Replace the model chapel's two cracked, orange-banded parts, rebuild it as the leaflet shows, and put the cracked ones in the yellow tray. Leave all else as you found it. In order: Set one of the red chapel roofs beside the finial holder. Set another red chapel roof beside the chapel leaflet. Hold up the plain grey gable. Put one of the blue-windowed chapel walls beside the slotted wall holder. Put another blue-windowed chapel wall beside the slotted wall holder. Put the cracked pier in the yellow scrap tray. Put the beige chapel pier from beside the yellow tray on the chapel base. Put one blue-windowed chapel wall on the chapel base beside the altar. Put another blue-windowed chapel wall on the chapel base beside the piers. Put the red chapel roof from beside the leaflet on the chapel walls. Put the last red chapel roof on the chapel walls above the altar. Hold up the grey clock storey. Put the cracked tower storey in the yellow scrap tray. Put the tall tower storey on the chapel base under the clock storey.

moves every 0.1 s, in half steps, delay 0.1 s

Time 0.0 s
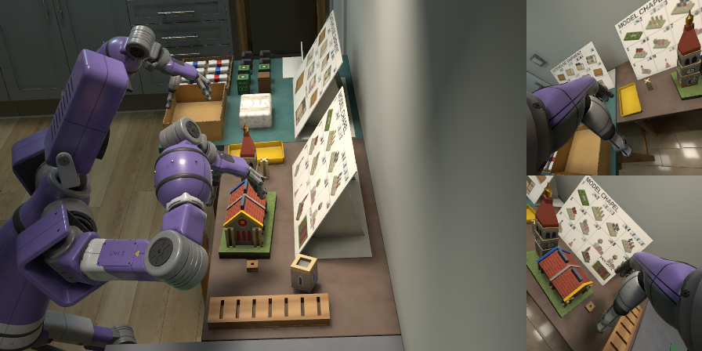C534 R467736574500600500594500533096t515488623i521606624m504606625r487607622e445714495 L430732687500600500406500467096t515512623i521394624m504394625r487393622e350729701

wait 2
Li501500500r500511501
Li502500500m501500500r500542494
Li502500500m502500500r502563467
Lr503551448
Lr503523456
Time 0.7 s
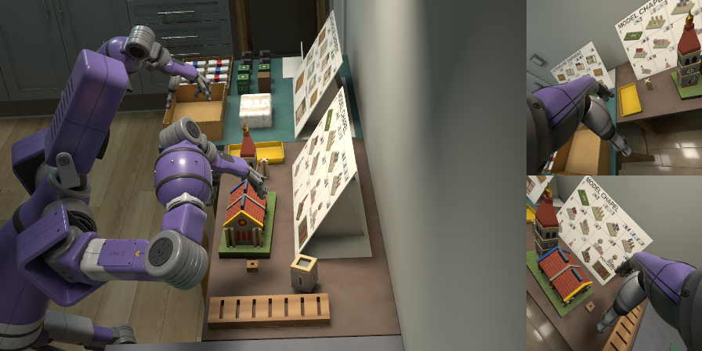C534 R467736574500600500594500533096t515488623i521606624m504606625r487607622e445714495 L430732687500600500406500467096t515512623i523395624m505394625r488438613e350729701

hold
Lr500500492
Lr500499496
hold
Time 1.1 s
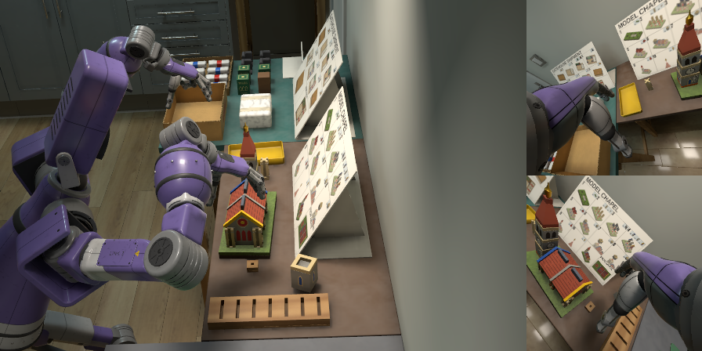C534 R467736574500600500594500533096t515488623i521606624m504606625r487607622e445714495 L430732687500600500406500467096t515512623i523394624m506394625r490460569e350729701

Ri501500500r500489501
Ri502500500m501500500r500458494
Ri502500500m502500500r502437467
Rm502500500r503450448
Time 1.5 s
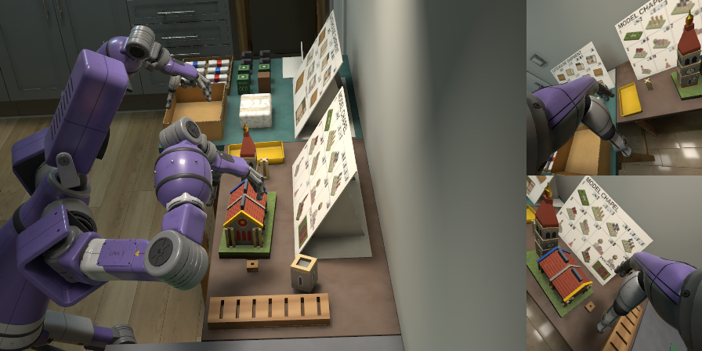C534 R467736574500600500594500533096t515488623i523605624m504606625r487577620e445714495 L430732687500600500406500467096t515512623i523394624m506394625r490460566e350729701

hold
Rr501496479
Rr500499493
Rr500500495
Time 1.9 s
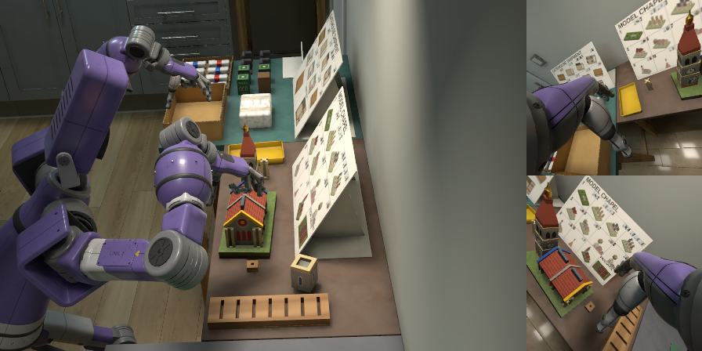C534 R467736574500600500594500533096t515488623i523606624m506606625r490540571e445714495 L430732687500600500406500467096t515512623i523394624m506394625r490460566e350729701

R500496500 L500496500
R498486499r500501498e506502506 L498486499e508498500
R498472499e510498509 L498472499e513490500
R500462500e509488511 L500462500e517482499
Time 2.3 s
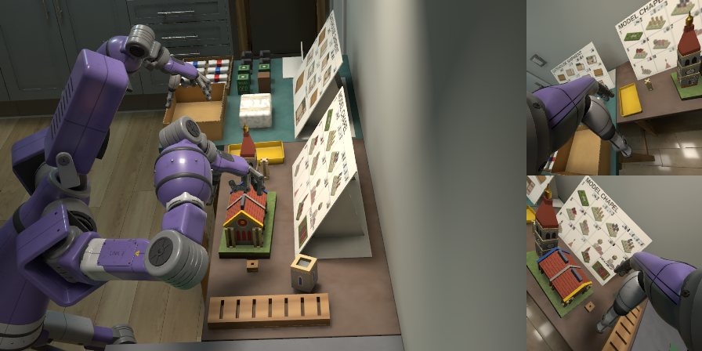C534 R467734574500600500594500533096t515488623i523606624m506606625r490540566e446714496 L430730687500600500406500467096t515512623i523394624m506394625r490460566e352728701

R500452500e508480513 L500452500e521476498
R500448500501500498500e505472512 L500448500501500498500e518470497
R500456500e502470507 L500456500e509468497
R500458500e500466506 L498458499e509466497
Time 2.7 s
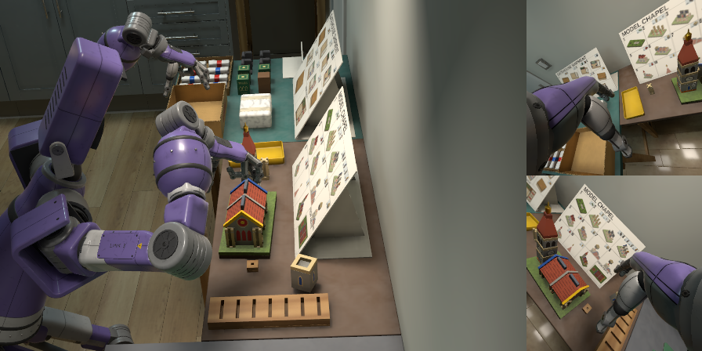C534 R467724574501600500594499533096t515488623i523606624m506606625r490540566e447709498 L430720687501600500406501467096t515512623i523394624m506394625r490460566e355722700

R500452500e500462506 L500452500e511462497
R500452500e498460506 L500452500e509460497
R500452500e498460506 L500452500e509460497
R500456500e497462503 L500456500e508462496
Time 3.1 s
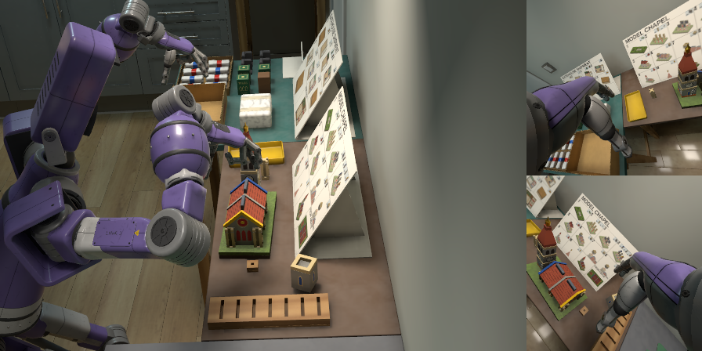C534 R467715574501600500594499533096t515488623i523606624m506606625r490540566e447703499 L429712687501600500406501467096t515512623i523394624m506394625r490460566e357716700

R500458500e497464503 L500458500e508464496
R500462500e497468501 L500462500e506468495
R500458500e497464503 L500458500e506464495
R500458500e497462503 L500458500e506462495
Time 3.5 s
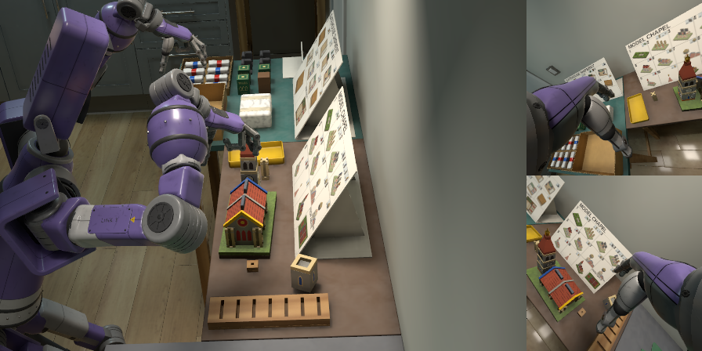C534 R467707574501600500594499533096t515488623i523606624m506606625r490540566e447695500 L429703687501600500406501467096t515512623i523394624m506394625r490460566e358709699

R500456500e495460503 L500456500e504462495
R500458500e495462503 L500458500e504462495
R500464500e495466503 L500462500e506466494
R500470500e494468500 L502470501e502470494
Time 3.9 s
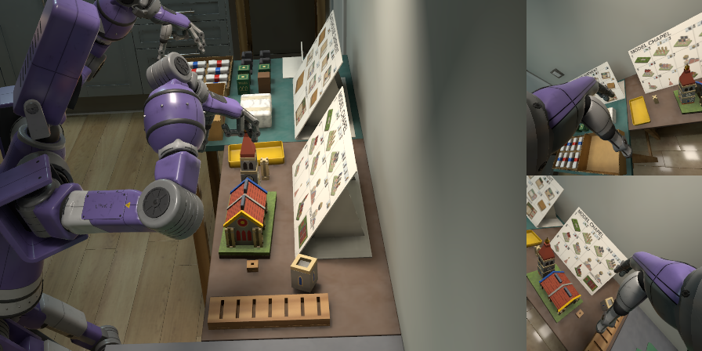C534 R467697574501600500594499533096t515488623i523606624m506606625r490540566e445686500 L429693687501600500406501467096t515512623i523394624m506394625r490460566e359699697

R502484501499500502500e494476498 L502484501499500502500e497478495
R504498501e498492499 L502498501e501492496
L502502501e505502497
hold
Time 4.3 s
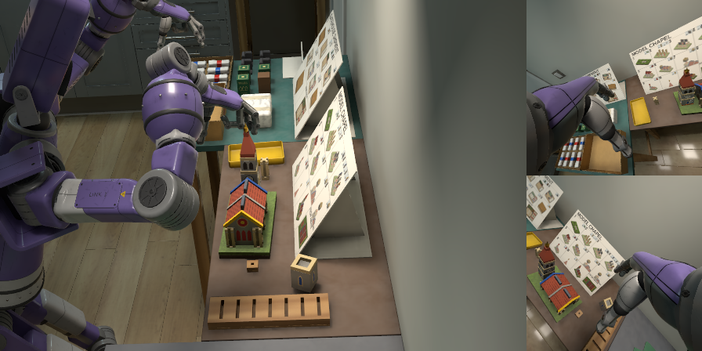C534 R467694574500600500594500533096t515488623i523606624m506606625r490540566e445683500 L430691687500600500406500467096t515512623i523394624m506394625r490460566e359697697

hold
hold
hold
B500504503
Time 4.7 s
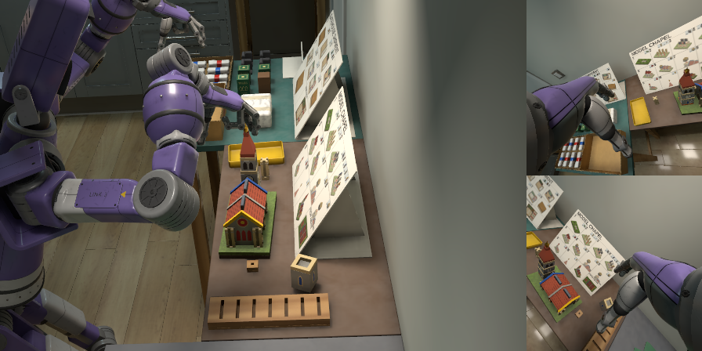C534 R467694574500600500594500533096t515488623i523606624m506606625r490540566e445683500 L430691687500600500406500467096t515512623i523394624m506394625r490460566e360697697

B501510508
B501518514
B501524520
B501529524
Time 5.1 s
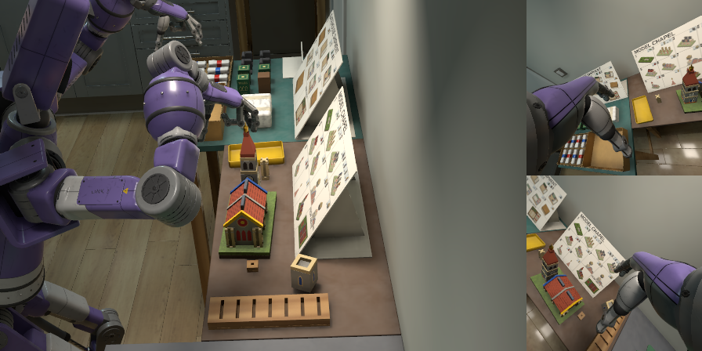C534 R466694582500600500594500535096t515488623i523606624m506606625r490540566e445683510 L426691693500600500407500464096t515512623i523394624m506394625r490460566e353697703

B501533527
B501535528
B501536529
B501534527
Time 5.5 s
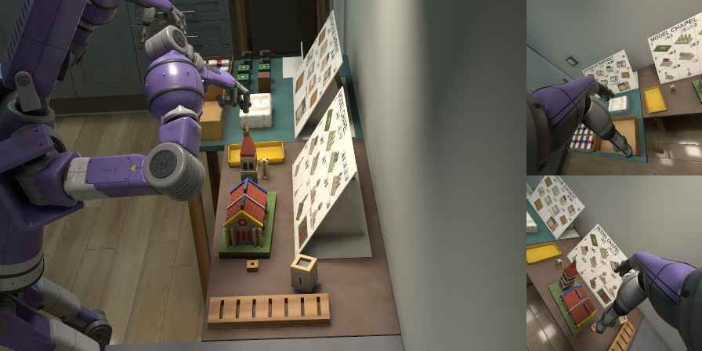C534 R461694601500600500591500542096t515488623i523606624m506606625r490540566e446683526 L413691710500600500409500458096t515512623i523394624m506394625r490460566e342697713

B501530525
B501525521
B501519516
B501513510
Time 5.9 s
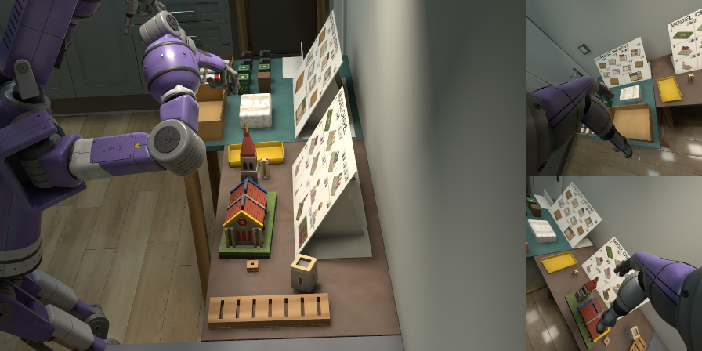C534 R454694624500600500587500549096t515488623i523606624m506606625r490540566e444683548 L397691729500600500413500451096t515512623i523394624m506394625r490460566e326697727

hold
hold
hold
hold
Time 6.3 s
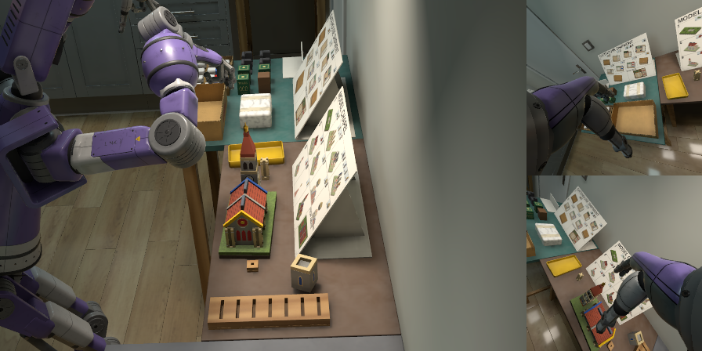C534 R453694627500600500587500550096t515488623i523606624m506606625r490540566e444683550 L395691731500600500413500450096t515512623i523394624m506394625r490460566e324697728

hold
hold
hold
hold
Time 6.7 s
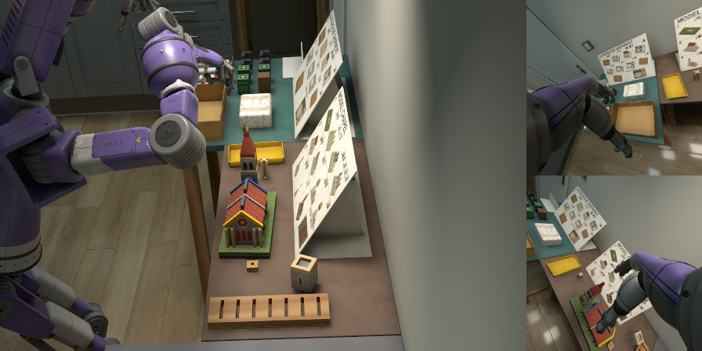C534 R453694627500600500587500550096t515488623i523606624m506606625r490540566e444683550 L395691731500600500413500450096t515512623i523394624m506394625r490460566e325697728

R501504496500504500500t500503501i500494501m500497500 L506504494500504500500
R504512493500508500500t500508501i500489501m500492500e496496486 L512510489500508500500e500498500
R509526484500512500500t500512501i501486501m500488500e493496475 L523518480500510500500e500498500
R515538473500516500500t500512500i501488500m500488500e492506466 L533524468500512500500e506500500
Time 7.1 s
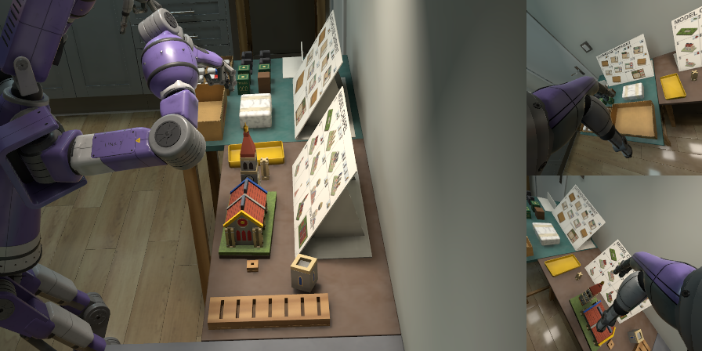C534 R453695626500600500588500547095t515491624i523599625m506603625r490540566e444683549 L396692730500600500412500452096t515512623i523394624m506394625r490460566e325697728

R522550465500518500500t500511500i500489500m500488500 L547532458500516500500
R525562460500522500500t500512500i500489500m500488500 L555538452500518500500
R529574455500524500500t500514500i500488500m500488500 L564546444500518500500
R531582449500526500500t500512500i500488500m500488500 L569550440500518500500
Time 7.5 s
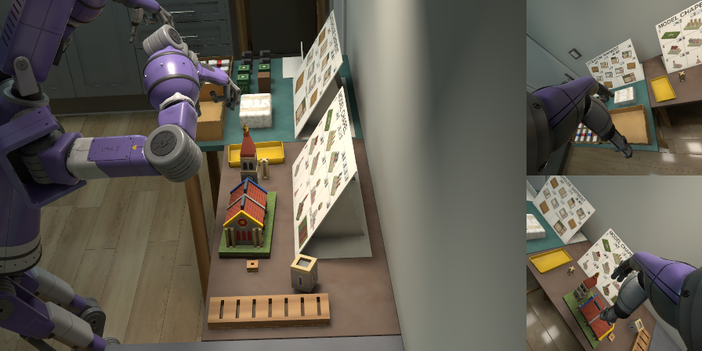C534 R457705620500600500593500536064t515506624i524584626m506587625r490540566e442686542 L405698722500600500408500462096t515512623i523394624m506394625r490460566e329699727

R531582447500526500500t500511500i500488500m500488500 L570550436500520500500
R532586445500526500500t500509500i500494500m500488500 L571552434499520497500
R531586447500526500500t500509500i500495500m500495500 L573554435499520497500
R531588449500526500500t500503500m500496500 L573554435500518500500
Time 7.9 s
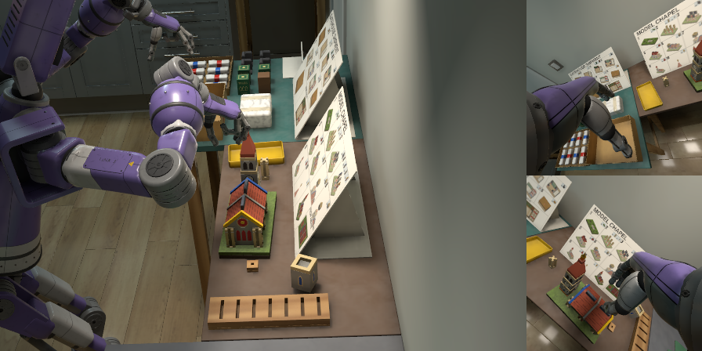C534 R464724608500600500599500515033t515522624i524569626m506570625r490540566e438696529 L421709708500600500403500476096t515512623i523394624m506394625r490460566e343706724

R526580456500526500500t500503500 L573552435500518500500
R523574461500524500500t500504499i500497499m500495499 L573552435500518500500
R514562475500520500500t500502500i500500499m500499500 L572552439501520498500
R509552486500514500500i500501500 L570554436501520498500
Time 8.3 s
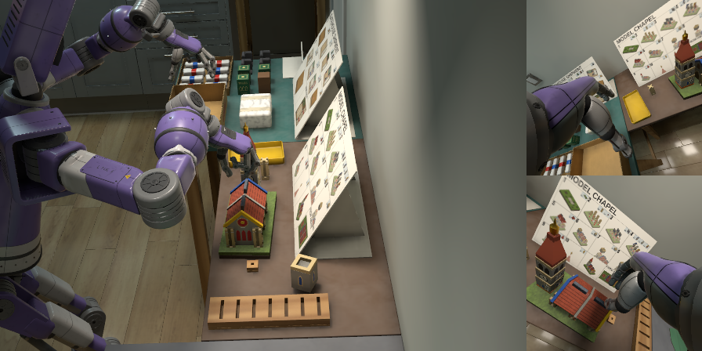C534 R469739600500600500600500500026t515526624i524567625m506567625r490540566e435700525 L435719696499600500401499488096t515512623i523394624m506394625r490460566e353710720

R504540495498508499500 L570552436501518498500
R501530498 L570550436501518498500
R500516500 L566546443500518500500
R498506499 L559544447498518499500
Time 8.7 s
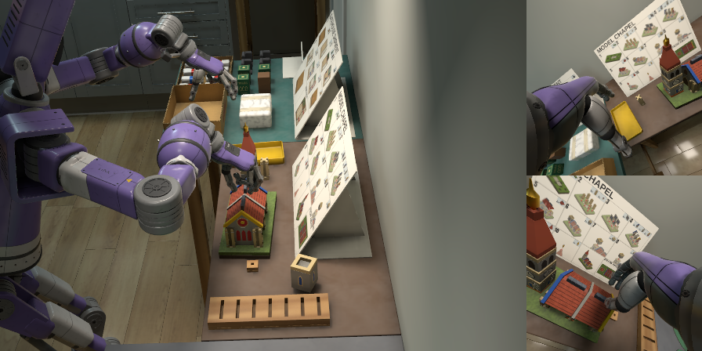C534 R470748598500600499600500492026t515527624i524568625m506567625r490540566e435704525 L451731681500600500400500503096t515512623i523394624m506394625r490460566e368715710

L549536457499516497500
L540530464501514498500
L528518477501512498500
L517514485501510498500
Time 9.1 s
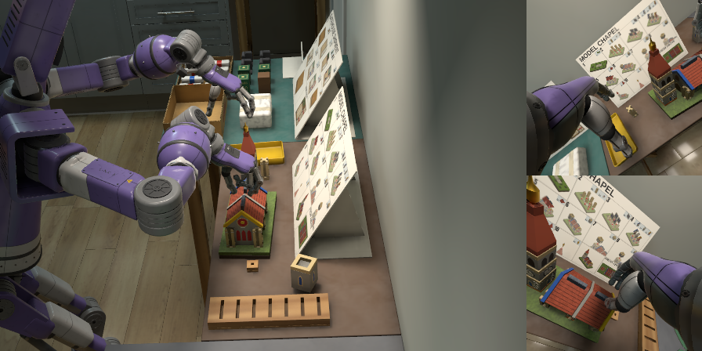C534 R470749598500600499600500493026t515527624i524568625m506567625r490540566e435704524 L461738673500600500401500514096t515512623i523394624m506394625r490460566e374717703

L509506492
L503502499
L500500500500500500500
hold
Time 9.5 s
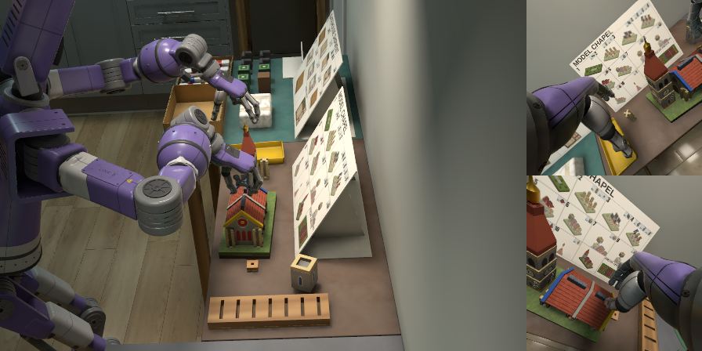C534 R470749598500600499600500493026t515527624i524568625m506567625r490540566e435704524 L463739671500600500402500518096t515512623i523394624m506394625r490460566e375718703

R500502500t500503500i500497500m500497500
R502512501502500501500t500505500i500495500m500495500
R503524499t500505500i500495500m500495500e497500495
R503532499t500504500i500495500m500495500
R501532498t500504500i500495500m500495500
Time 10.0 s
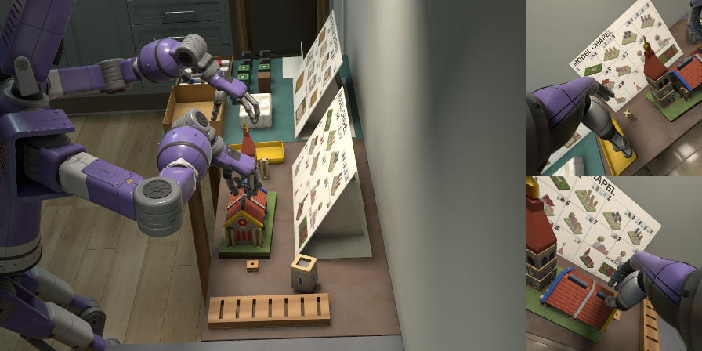C534 R471752598500600500600500493016t515531624i524563625m506562625r490540566e435704524 L463740671500600500402500518096t515512623i523394624m506394625r490460566e375718703

R500528500t500504500i500495500m500495500
R500520500t500504500i500494500m500495500
R500512500t499500500i500494500m500495500
R500506500t500499500i500494500m500494500
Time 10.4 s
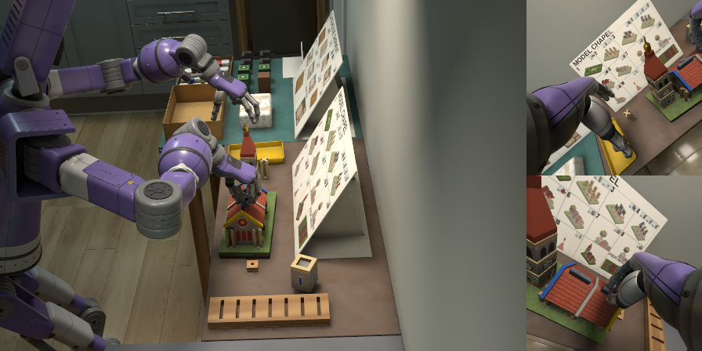C534 R471757598500600500600500493007t515535625i524557626m506557626r490540566e435706524 L463739671500600500402500518096t515512623i523394624m506394625r490460566e375718703

Rt500506498i499497498m500498498
Rt502519494i498494497m500495496r500500498
Rt503529488i497491495m499491494r500500497
Rt504529488i497487495m499488494r500500497
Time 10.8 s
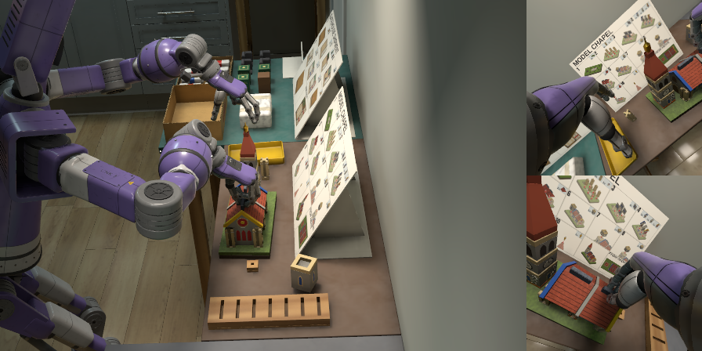C534 R471757598500600500600500493003t515537624i524555625m506555625r490540565e435706524 L463739671500600500402500518096t515512623i523394624m506394625r490460566e375718703

Ri497486494r500500497
Rr500500497
Rt504526488m499487493r500496500
Rr500497501
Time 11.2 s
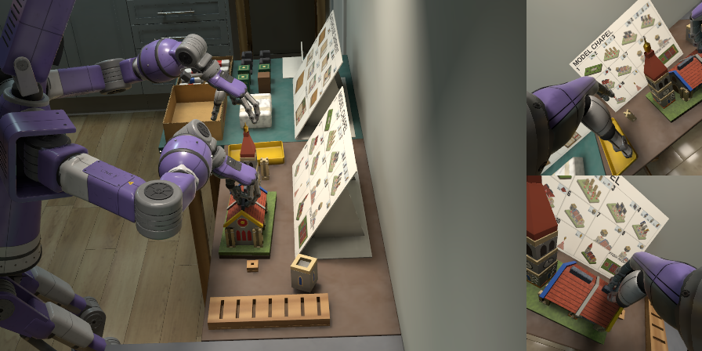C534 R471757598500600500600500493002t515538624i524555625m506555625r490540561e435706524 L463739671500600500402500518096t515512623i523394624m506394625r490460566e375718703

Rr500497502
Rr500498502
Rr500498502
Rr500498502
hold
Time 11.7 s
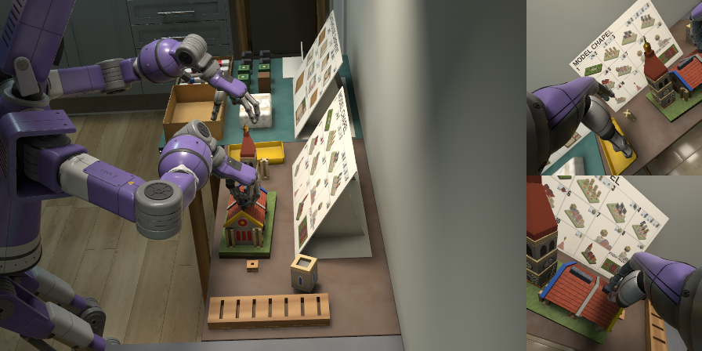C534 R471757598500600500600500493002t515538624i524555625m504555625r490535565e435706524 L463739671500600500402500518096t515512623i523394624m506394625r490460566e375718703

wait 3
R500490500
R500476500
R500462500
R500452500
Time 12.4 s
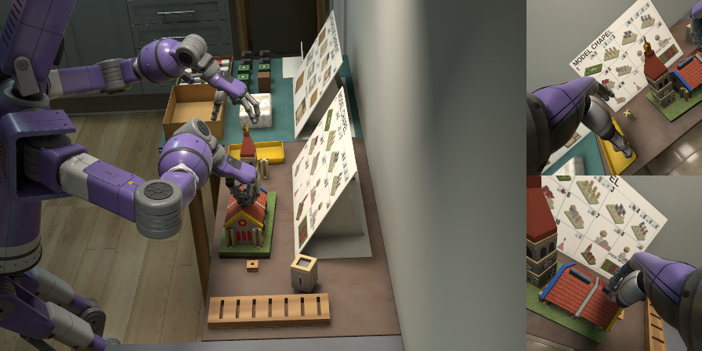C534 R471755598500600500600500493002t515538624i524555625m504555625r490534565e435705524 L463739671500600500402500518096t515512623i523394624m506394625r490460566e375718703

R500438500
R500428500
R497430491
R495438477
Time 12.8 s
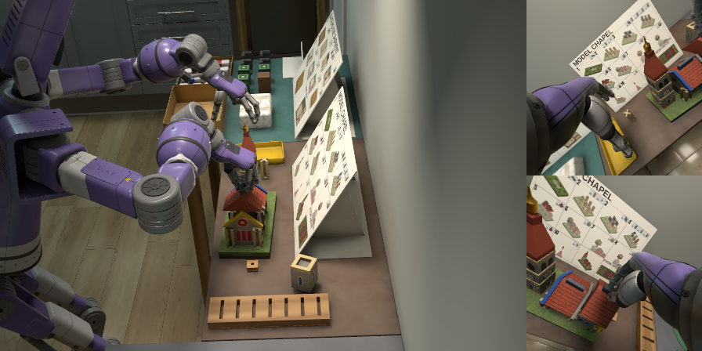C534 R471742597500600501600500493002t515538624i524555625m504555625r490534565e435700524 L463739671500600500402500518096t515512623i523394624m506394625r490460566e375718703

R491458455
R488478438500498500500
R485504422
R483526415
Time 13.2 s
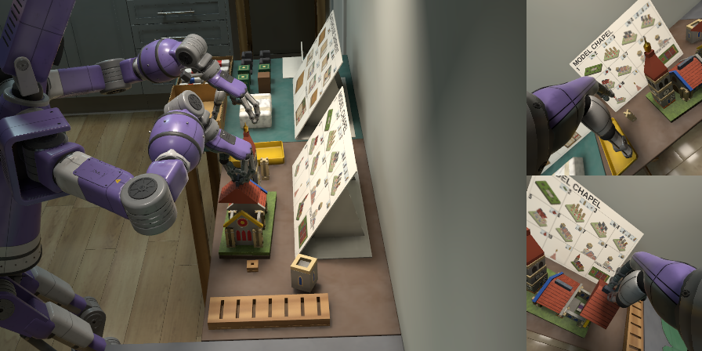C534 R469734589500600501600500493002t515538624i524555625m504555625r490534565e430698517 L463739671500600500402500518096t515512623i523394624m506394625r490460566e375718703

R481546414
R483560419
R485572426
R486580433
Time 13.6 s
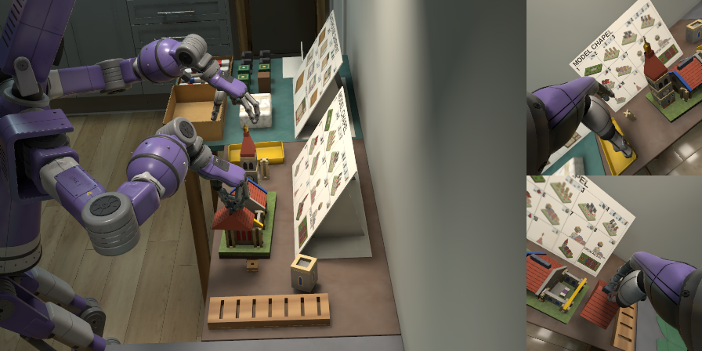C534 R465745570500600500600500493002t515538624i524555625m504555625r490534565e411697500 L463739671500600500402500518096t515512623i523394624m506394625r490460566e375718703

R487586441
R490582453
R492580464500498500500
R495572477
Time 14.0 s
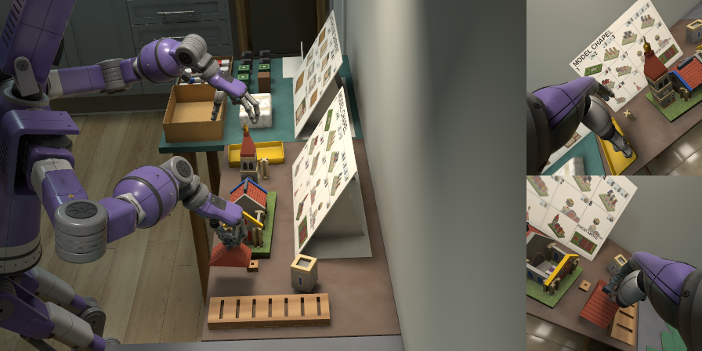C534 R463760560500600500600500494002t515538624i524555625m504555625r490534565e403695496 L463739671500600500402500518096t515512623i523394624m506394625r490460566e375718703

R497562489
R499546497
R500532500
R500522500
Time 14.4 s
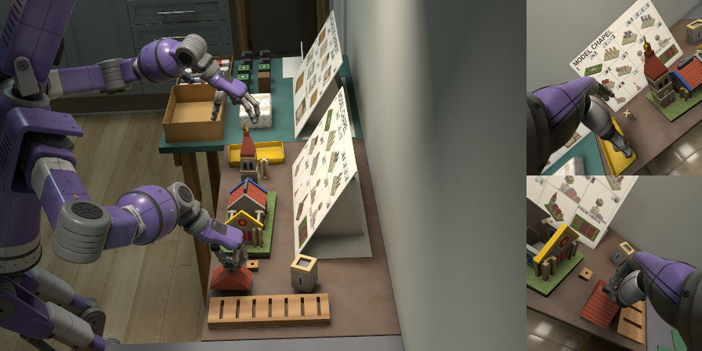C534 R462774557500600500600500495002t515538624i524555625m504555625r490534565e405696496 L463739671500600500402500518096t515512623i523394624m506394625r490460566e375718703

R500510500
hold
hold
hold
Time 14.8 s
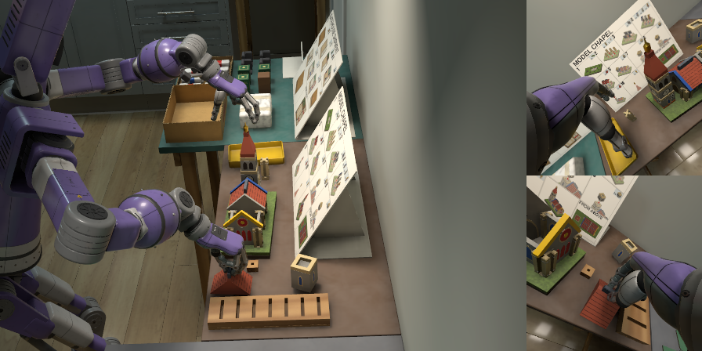C534 R462776557500600500600500494002t515538624i524555625m504555625r490534565e405696497 L463739671500600500402500518096t515512623i523394624m506394625r490460566e375718703

R500502500t502514495i499493497m500493497r500499501
Rt500501500i500499500m500499500r500500499
Rt500499500i500501500m500501500r500500499
Rt500499500i500502500m500502500r500501500
R500496500t500499500i500503500m500503500
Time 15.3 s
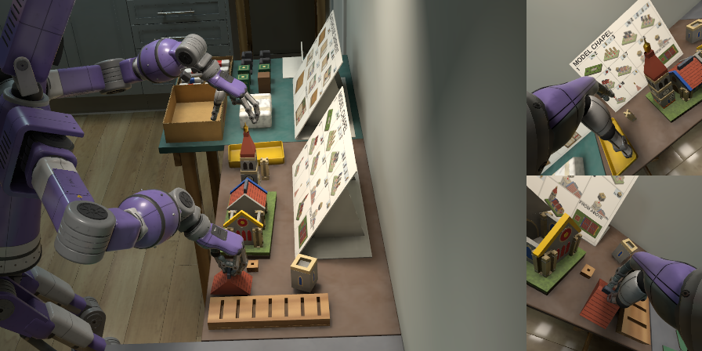C534 R462776557500600500600500494006t514535625i524556626m504556625r490534565e405696497 L463739671500600500402500518096t515512623i523394624m506394625r490460566e375718703

R500492500t500498500i500503500m500503500
R500482500t501492499i500509500m500509500r500502500
R500474500t501491500i500509500m501509500r500504500e488500492
R500464500t501494500m502507500
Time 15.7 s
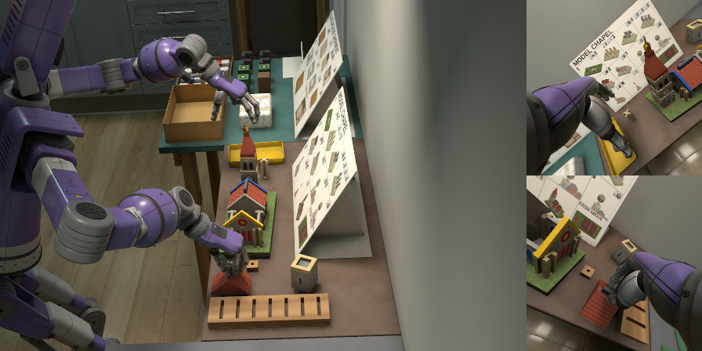C534 R462774557500600500600500494017t515530624i524562626m504562625r490536565e404696496 L463739671500600500402500518096t515512623i523394624m506394625r490460566e375718703

R501456503t500498500r500503501
R502446513
R506436527
R509432551r500501500
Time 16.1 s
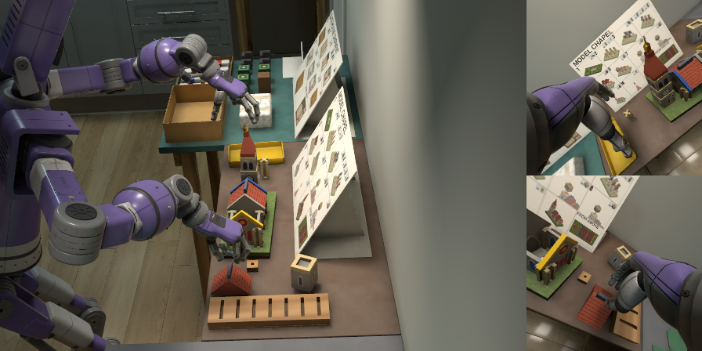C534 R462766558500600500600500494025t515527624i524567626m506567625r490539566e402695495 L463739671500600500402500518096t515512623i523394624m506394625r490460566e375718703

R511434571
R515442584500502500500
R516446591
R516452597
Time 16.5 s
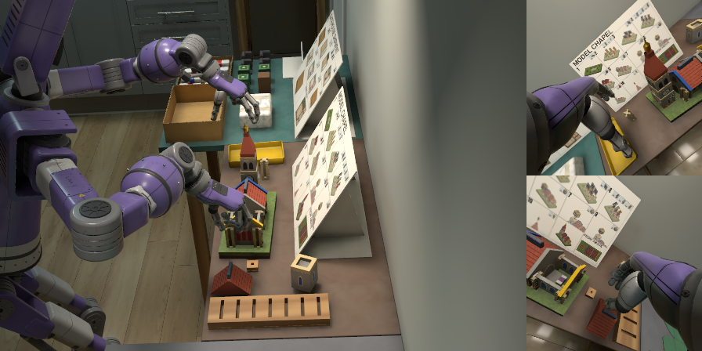C534 R465751573500600501600500494026t515526624i524567626m506567625r490540566e417699504 L463739671500600500402500518096t515512623i523394624m506394625r490460566e375718703

R516456597e586508581
R518462602
R518464602
R516474597
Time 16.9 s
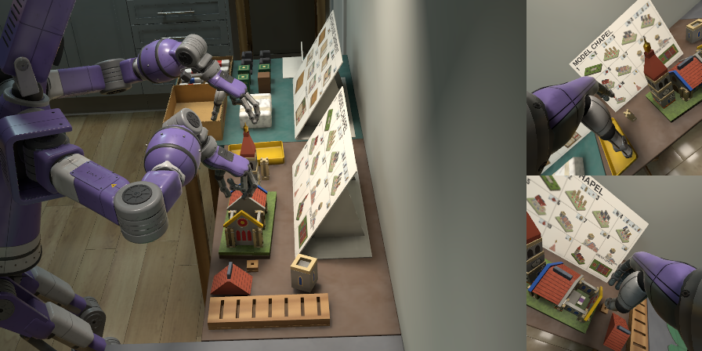C534 R468742593500600501600500493026t515526624i524567626m506567625r490540566e434700523 L463739671500600500402500518096t515512623i523394624m506394625r490460566e375718703

R514484588
R513498578
R511512560500502500500
R506530540
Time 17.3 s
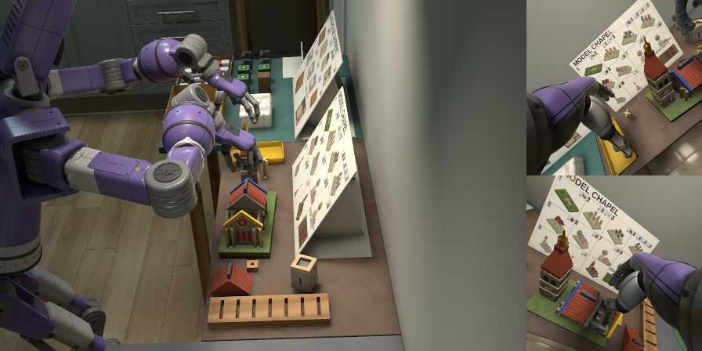C534 R471739609500600500600500493026t515526624i524567626m506567625r490540566e441701536 L463739671500600500402500518096t515512623i523394624m506394625r490460566e375718703

R504540520
R502538507
R499530502
R500518500
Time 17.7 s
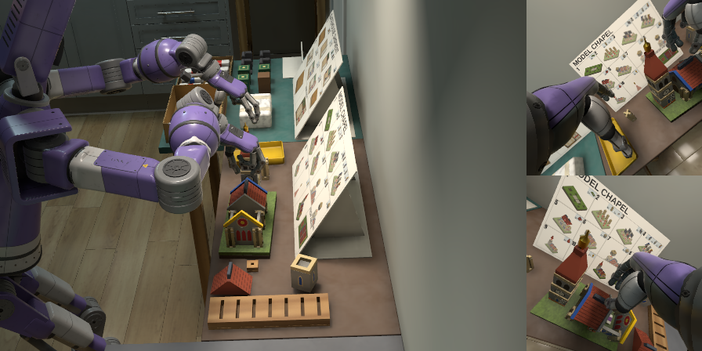C534 R472747615500600500600500492026t515526624i524567626m506567625r490540566e443704541 L463739671500600500402500518096t515512623i523394624m506394625r490460566e375718703

hold
hold
hold
R498512499t500504500i500494500m501495500
R498524499498500499500
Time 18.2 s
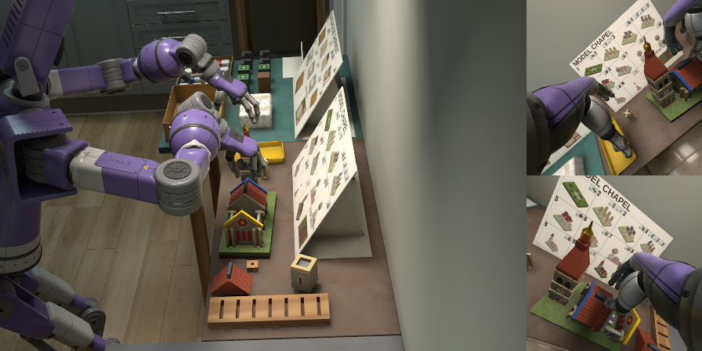C534 R472748615500600500600500492026t515526624i524567626m506567625r490540566e443705541 L463739671500600500402500518096t515512623i523394624m506394625r490460566e375718703

R498532499t500504500i500494500m500495500
R500532500t500503500i500494499m500495500
R500530500t500503500i500494500m500495500
R500520500t500503500i500494500m500495500
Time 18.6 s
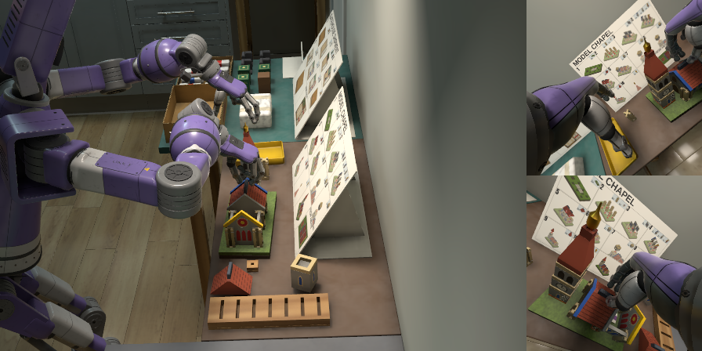C534 R472755615500600499600500492013t515531624i524559625m506560625r490540566e443708541 L463739671500600500402500518096t515512623i523394624m506394625r490460566e375718703

R500512500t500504500i500495500m500495500
Rt500504500i500494500m500495500
Rt500499500i500499500m500495500
Rt500505498i498496498m500498498
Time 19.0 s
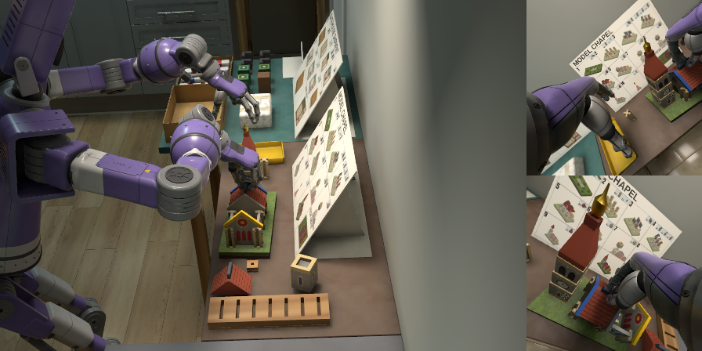C534 R472757615500600500600500492005t515534625i525554627m507554626r490540566e442708541 L463739671500600500402500518096t515512623i523394624m506394625r490460566e375718703

Rt501516494i497491495m499494496r500500498
Rt503528489i497489494m499491494r500500497
Rt504529488i497488493m499490494r500500497
Ri497486494m499489495r500500497
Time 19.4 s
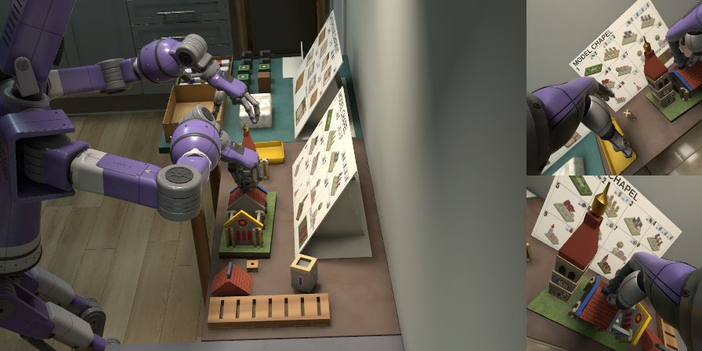C534 R472757615500600500600500492003t515535624i524553626m506553624r490540564e442708541 L463739671500600500402500518096t515512623i523394624m506394625r490460566e375718703

Rm499489494r500500497
Rt503526489i496485493m499488494r500496500
Rr500497501
Rr500497502
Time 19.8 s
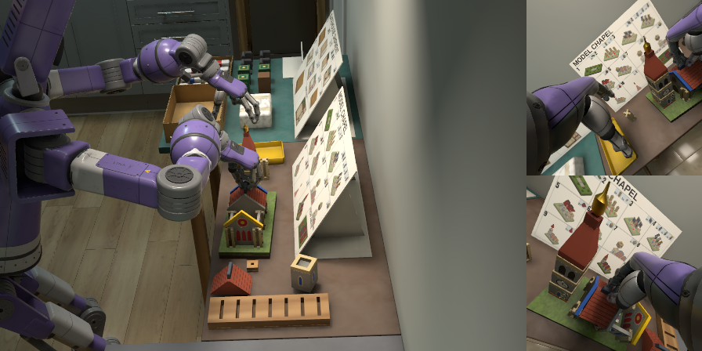C534 R472757615500600499600500492002t515536624i523553626m508553624r490538562e442708541 L463739671500600500402500518096t515512623i523394624m506394625r490460566e375718703

Ri498486494r500498502
Rr500498502
Rr500498502
hold
